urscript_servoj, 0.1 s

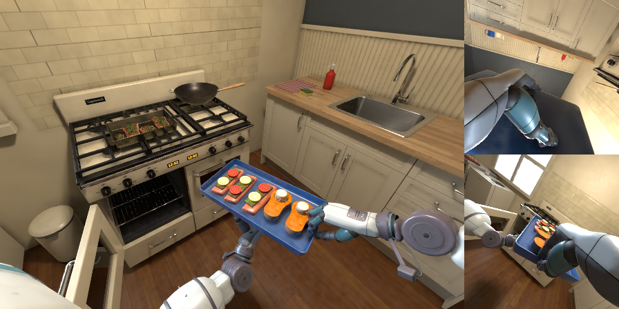R joints 75 60 -88 119 95 -25 -30, 537 -70 1002, 11 32 -94, 27 90 34, 0, tips 21 53 152, 29 70 154, 6 71 153. L joints 5 16 -27 97 51 39 -164, 628 171 955, 60 50 63, -70 71 10, 117, tips 23 9 152, 30 -128 154, 5 -130 155. Torso joints 560. Base. Head 22 37. Camera 121 32 1554, 74 30 -60, 38 -93 0
servoj([1.3096, 1.0516, -1.5357, 2.0750, 1.6591, -0.4441, -0.5285]) # right
rq_move(255) # right
set_thumb([0.021, 0.053, 0.152]) # right
set_index([0.029, 0.070, 0.154]) # right
set_middle([0.006, 0.071, 0.153]) # right
servoj([0.0938, 0.2832, -0.4704, 1.6913, 0.8927, 0.6847, -2.8696]) # left
rq_move(4) # left
set_thumb([0.023, 0.009, 0.152]) # left
set_index([0.030, -0.128, 0.154]) # left
set_middle([0.005, -0.130, 0.155]) # left
set_torso([0.560])
set_base([0.000, 0.000, 0.0000])
set_head([0.3846, 0.6464])

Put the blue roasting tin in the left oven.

servoj([1.3093, 1.0505, -1.5371, 2.0765, 1.6546, -0.4428, -0.5240]) # right
set_thumb([0.025, 0.077, 0.141]) # right
set_index([0.029, 0.048, 0.144]) # right
set_middle([0.006, 0.064, 0.150]) # right
servoj([0.0927, 0.2881, -0.4712, 1.6939, 0.8929, 0.6853, -2.8639]) # left
rq_move(12) # left
set_thumb([0.018, 0.007, 0.152]) # left
set_index([0.030, -0.130, 0.154]) # left
set_middle([0.002, -0.126, 0.155]) # left
set_base([0.040, -0.022, 0.1243])
